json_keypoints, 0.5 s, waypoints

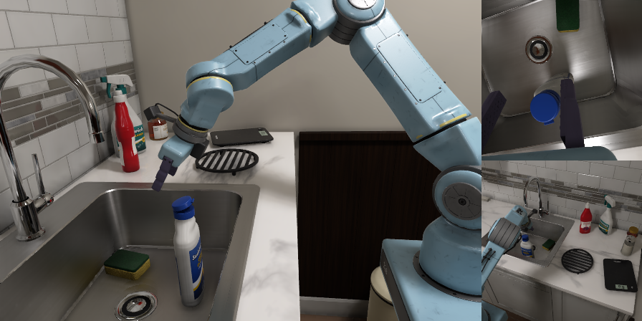R 635 -20 287, 49 -3 -87, -5 -100 1, 64. Base. Camera 377 616 553, 16 -92 -35, -99 -16 -4
{"arm": {"points": [576.0, -15.9, 390.9, 637.2, 22.0, 286.2, 633.4, -61.5, 287.1]}, "base": [0.0, 0.0, 0.000]}

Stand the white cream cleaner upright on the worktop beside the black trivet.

{"arm": {"points": [553.8, -4.9, 384.2, 615.2, 33.6, 279.8, 612.3, -50.0, 280.8]}, "base": [0.0, 0.1, 0.000]}
